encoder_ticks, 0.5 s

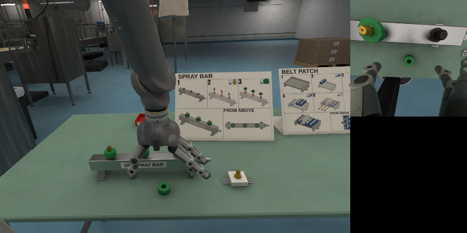R joints -15 31 -4 123 -3 30 60, 494 90 74, 1 0 -100, 49 -87 0, 143, tips 0 -84 177, 30 125 157, 0 81 179, -30 125 157. Torso joints 838. Base. Camera 136 -179 458, 78 47 -42, 50 -86 -4
1875,2398,2002,3449,2014,2389,2735,143,0,-84,177,30,125,157,0,81,179,-30,125,157,838,0,0,2048

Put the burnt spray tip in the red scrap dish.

1841,2249,1971,3581,2081,2196,2844,108,0,-70,176,30,124,157,0,59,178,-30,125,157,838,0,0,2048
